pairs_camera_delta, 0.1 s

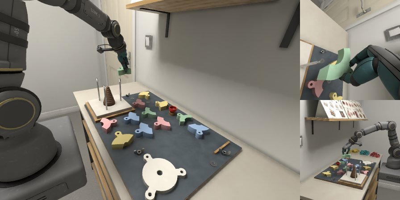R -125 -164 715, 23 88 42, 2 -44 90, 9, tips 14 24 104, 13 52 105, 5 38 53. Base. Camera 409, 5 -89 -45

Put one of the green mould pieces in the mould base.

position x=-22 y=+5 z=+2 rotation rx=+1.0 ry=-17.2 rz=-7.3 grip=-9 thumb thumb_x=+3 thumb_y=+30 thumb_z=-13 index index_x=+6 index_y=-28 index_z=-14 middle middle_x=+0 middle_y=+0 middle_z=+0 | base forward=+0 left=+0 turn_left=+0.0
